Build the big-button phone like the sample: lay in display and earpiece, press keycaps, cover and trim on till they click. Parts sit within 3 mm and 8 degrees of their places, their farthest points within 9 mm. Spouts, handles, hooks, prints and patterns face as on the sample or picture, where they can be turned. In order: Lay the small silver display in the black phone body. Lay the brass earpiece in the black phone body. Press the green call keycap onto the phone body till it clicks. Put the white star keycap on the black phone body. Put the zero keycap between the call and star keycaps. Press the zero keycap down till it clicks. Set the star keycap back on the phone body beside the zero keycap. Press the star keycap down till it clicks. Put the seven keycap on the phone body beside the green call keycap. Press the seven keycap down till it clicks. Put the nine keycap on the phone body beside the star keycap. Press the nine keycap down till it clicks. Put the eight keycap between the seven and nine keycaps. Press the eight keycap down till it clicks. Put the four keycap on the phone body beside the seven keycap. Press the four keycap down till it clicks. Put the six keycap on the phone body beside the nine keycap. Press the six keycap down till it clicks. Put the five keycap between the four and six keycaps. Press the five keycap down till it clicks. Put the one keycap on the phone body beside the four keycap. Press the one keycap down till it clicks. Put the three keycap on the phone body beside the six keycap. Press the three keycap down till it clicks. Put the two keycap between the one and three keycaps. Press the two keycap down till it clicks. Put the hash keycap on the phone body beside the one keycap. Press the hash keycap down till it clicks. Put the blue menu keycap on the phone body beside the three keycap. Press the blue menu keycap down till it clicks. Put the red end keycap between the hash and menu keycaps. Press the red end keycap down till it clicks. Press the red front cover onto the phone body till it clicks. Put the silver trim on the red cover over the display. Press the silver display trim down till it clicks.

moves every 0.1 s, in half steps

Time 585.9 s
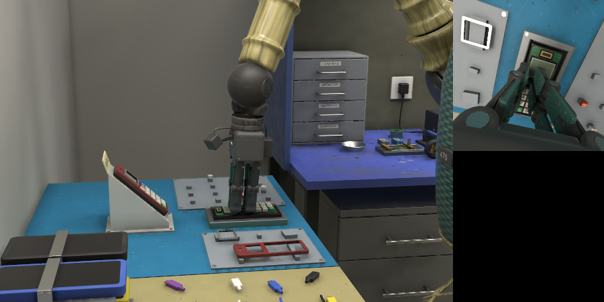C515 R507602545495600500487499599011e558444591

hold
hold
R502498500500500498500
R502494500501500494500
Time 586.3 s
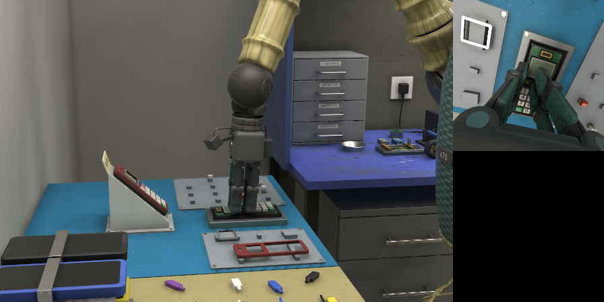C515 R507602545495600500487499599016e558444591

R502490500502500490500e483508531
hold
R500498500
hold
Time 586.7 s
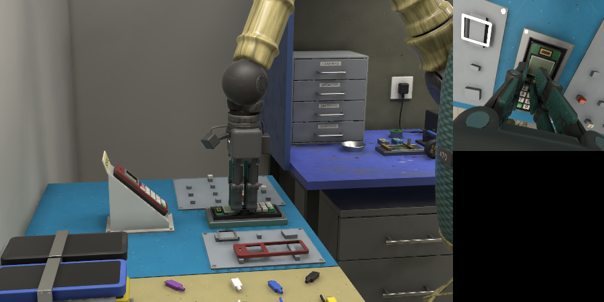C515 R508601545500600501487499599016e556445595

R500498498500500500484
hold
hold
hold
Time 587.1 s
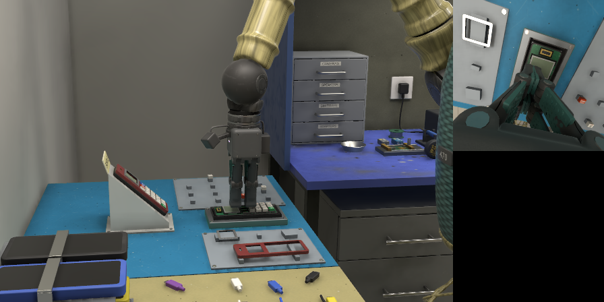C515 R508600545500600501487499599000e556445595

R500502500
R500508500
R502510500
R502510500
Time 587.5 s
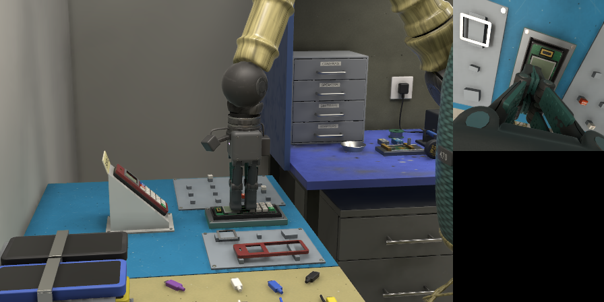C515 R508602545500600501487499599000e555445595

R500516500
R500530500
R500534500
R500534500
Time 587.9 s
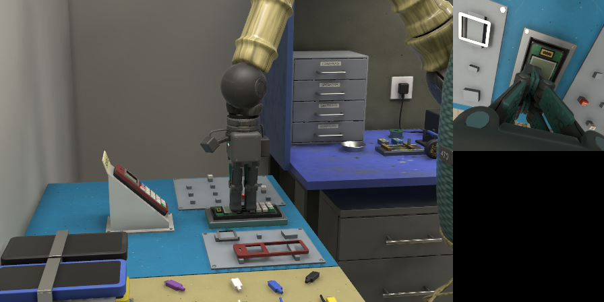C515 R508602545501600501487499599000e554446595

hold
hold
R502516500
R502500500
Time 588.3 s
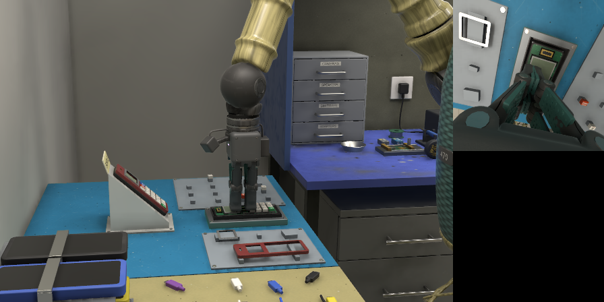C515 R508602545501600501487499599000e554446595

R502490500
R500484502500500502515
R491482523500498500500
R482486549500496500500
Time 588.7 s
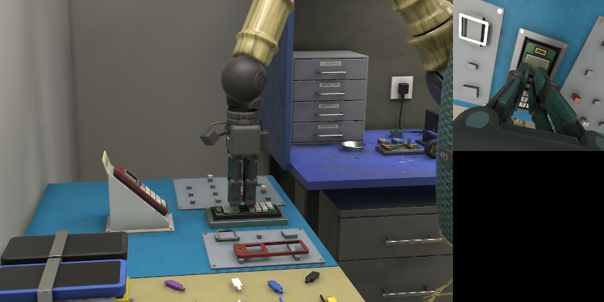C515 R506599548500600501486499599021e557444597

R472492574500496502500e499498565
R470496588500496502500
R469498592500496502500
R466500593
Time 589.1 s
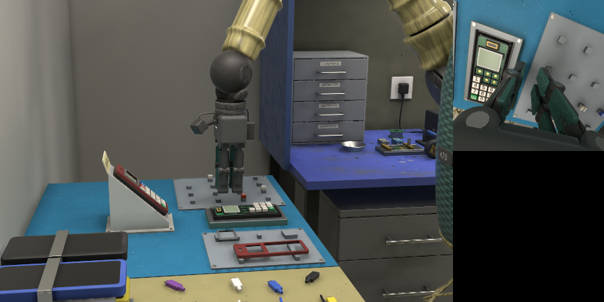C515 R500598568498600500483500599021e557444613

R466500593502498502500
R466500593502496502500e501510572
R464498593502496502500e502512578
R464500595502496502500
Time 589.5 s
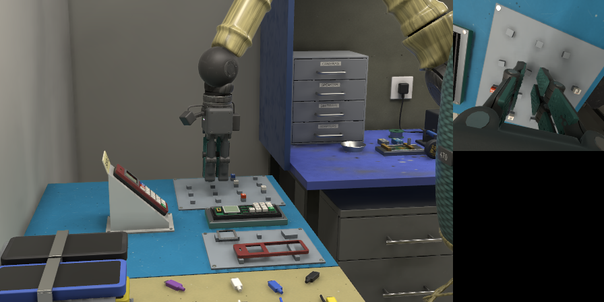C515 R492598589497600500480500598021e557447630

R466500593502496502500
R467500589500496502500
R472504578500496502500
R479510561502498502500
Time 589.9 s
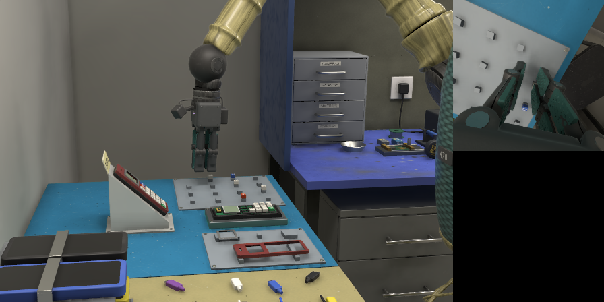C515 R486599608496600499478500597021e559451645

R486510536502498502500
R493508515
R499506506e497504505
hold
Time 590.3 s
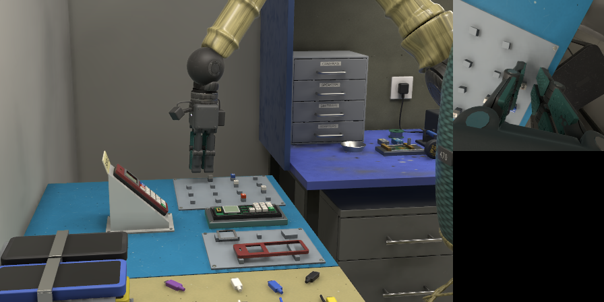C515 R485601611495600499477500597021e558453648

hold
hold
hold
R501510496
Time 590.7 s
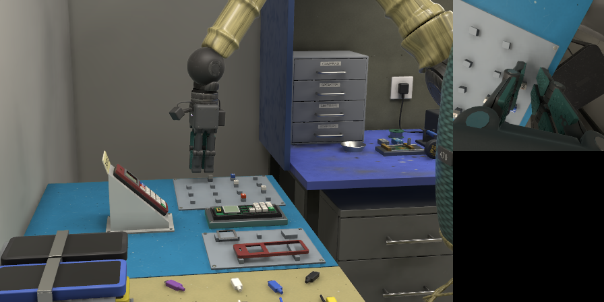C515 R485601611495600499477500597021e558453648

R503518495
R503518495
R500512498
hold
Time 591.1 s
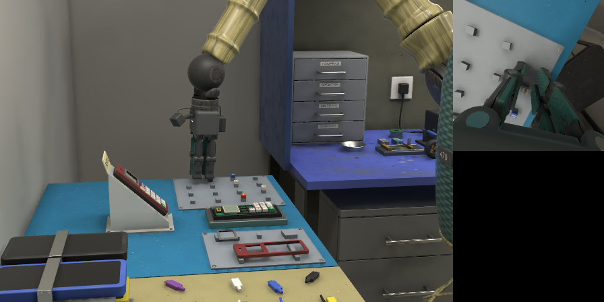C515 R485604611495600499477500597021e556454647

hold
R500500500500498500485
hold
hold
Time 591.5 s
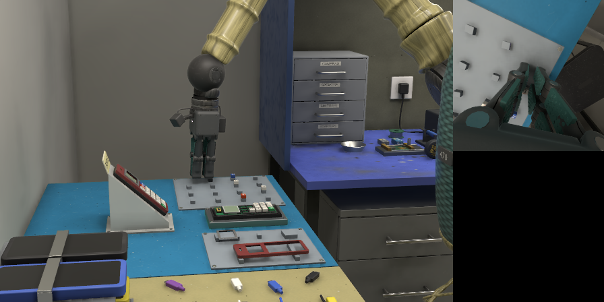C515 R485604611495600499476500597011e556454647

R500500498
hold
hold
hold
R500492500
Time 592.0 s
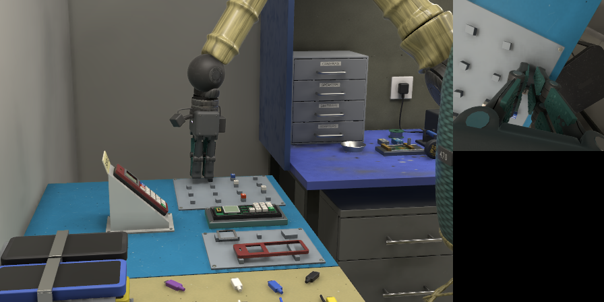C515 R485604610495600499476500597011e555454647

R503482496
R508474483500502500500
R514470464500504500500
R521476439502504500500
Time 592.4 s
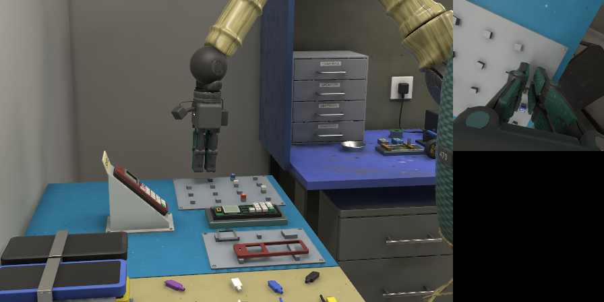C515 R487599605495600499478499598011e558451645

R530486423500504500500e504478444
R534496415e498484442
R532498415498504500500e497486438
R532500415e497488434
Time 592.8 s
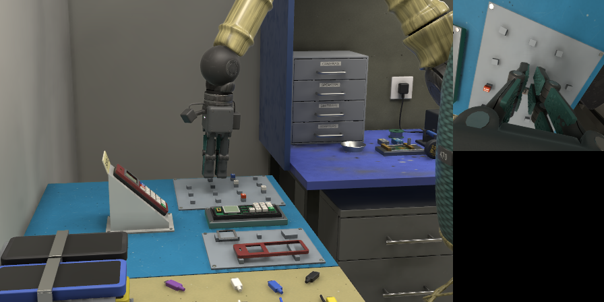C515 R494598587495600500481499598011e559446630

R532500415500504500500e499488434
R532500413500504500500
R532500415
R532500417498504498500
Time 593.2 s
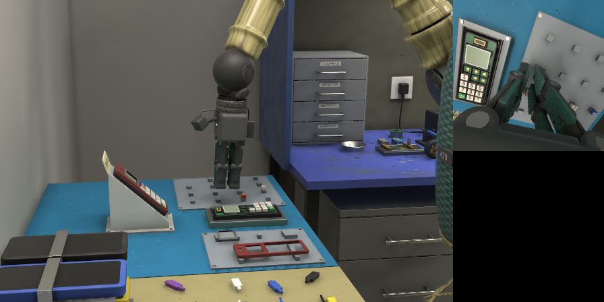C515 R501598568495600501483498599011e559443614

R531500419
R527504430498504500500
R522506445
R514508464500502500500
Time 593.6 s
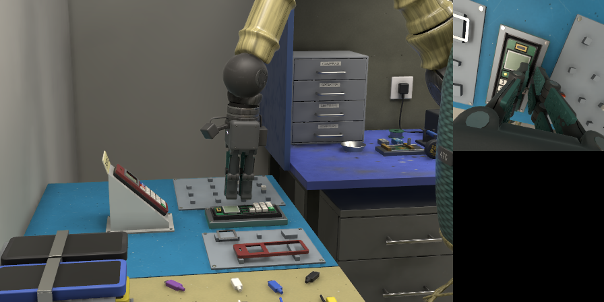C515 R506599553495600500486499599011e559442600

R506508481500502500500
R501506494
hold
hold
